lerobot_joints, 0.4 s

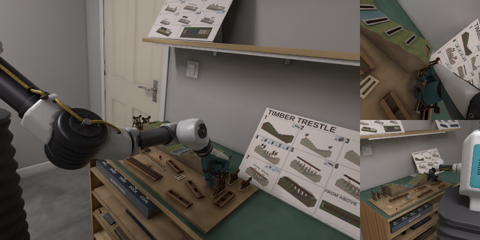R joints 5 54 69 33 -48 14, 402 -692 39, -10 -21 -97, 90 -43 0, 5, tips 15 33 124, 18 62 125, 6 44 70, -10 40 62, -21 40 56. Torso joints 410. Base. Camera -244 -770 462, 90 30 -32, 35 -93 9
{"j1.pos": 4.7, "j2.pos": 54.3, "j3.pos": 69.2, "j4.pos": 33.3, "j5.pos": -47.7, "j6.pos": 13.7, "grip.pos": 5, "thumb_x.pos": 14.9, "thumb_y.pos": 32.8, "thumb_z.pos": 123.8, "index_x.pos": 17.7, "index_y.pos": 61.7, "index_z.pos": 125.4, "middle_x.pos": 6.2, "middle_y.pos": 43.6, "middle_z.pos": 69.9, "ring_x.pos": -9.6, "ring_y.pos": 39.9, "ring_z.pos": 61.9, "little_x.pos": -20.8, "little_y.pos": 39.7, "little_z.pos": 56.0, "t1.pos": 410.3, "forward.pos": 0.0, "left.pos": 0.0, "turn_left.pos": 0.0}

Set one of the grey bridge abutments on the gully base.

{"j1.pos": 1.8, "j2.pos": 58.6, "j3.pos": 74.0, "j4.pos": 36.0, "j5.pos": -50.0, "j6.pos": 17.1, "grip.pos": 0, "thumb_x.pos": 17.2, "thumb_y.pos": 51.7, "thumb_z.pos": 117.0, "index_x.pos": 19.3, "index_y.pos": 43.0, "index_z.pos": 118.0, "middle_x.pos": 6.3, "middle_y.pos": 43.6, "middle_z.pos": 65.5, "ring_x.pos": -9.6, "ring_y.pos": 39.9, "ring_z.pos": 57.6, "little_x.pos": -21.0, "little_y.pos": 40.2, "little_z.pos": 53.6, "t1.pos": 410.3, "forward.pos": -0.1, "left.pos": 0.0, "turn_left.pos": 0.0}
